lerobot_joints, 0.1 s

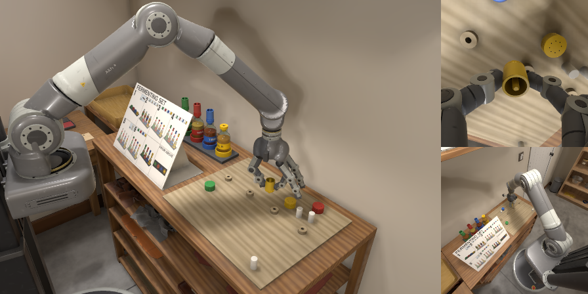R joints 0 50 -13 84 -2 53 17, 695 -107 103, 3 -3 -100, 67 -74 4, 24, tips 0 -24 175, 30 100 174, 0 23 177, -30 101 173. Torso joints 810. Base. Camera 140 -897 796, 37 78 -50, 91 -42 1
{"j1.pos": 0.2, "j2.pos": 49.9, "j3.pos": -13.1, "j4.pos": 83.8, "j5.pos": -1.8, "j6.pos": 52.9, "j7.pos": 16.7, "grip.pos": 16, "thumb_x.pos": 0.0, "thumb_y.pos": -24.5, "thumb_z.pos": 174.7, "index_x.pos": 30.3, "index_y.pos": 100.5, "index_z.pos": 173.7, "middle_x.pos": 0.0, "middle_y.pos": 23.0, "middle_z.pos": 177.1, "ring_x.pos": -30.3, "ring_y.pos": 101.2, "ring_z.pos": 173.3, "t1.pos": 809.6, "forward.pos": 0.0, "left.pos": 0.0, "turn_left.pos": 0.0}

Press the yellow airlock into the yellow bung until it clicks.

{"j1.pos": -4.3, "j2.pos": 48.0, "j3.pos": -13.3, "j4.pos": 84.7, "j5.pos": -2.9, "j6.pos": 54.8, "j7.pos": 19.3, "grip.pos": 6, "thumb_x.pos": 0.0, "thumb_y.pos": 6.8, "thumb_z.pos": 160.0, "index_x.pos": 30.3, "index_y.pos": 95.1, "index_z.pos": 175.5, "middle_x.pos": 0.0, "middle_y.pos": -23.1, "middle_z.pos": 151.2, "ring_x.pos": -30.3, "ring_y.pos": 95.8, "ring_z.pos": 175.1, "t1.pos": 809.6, "forward.pos": 0.0, "left.pos": 0.0, "turn_left.pos": 0.0}
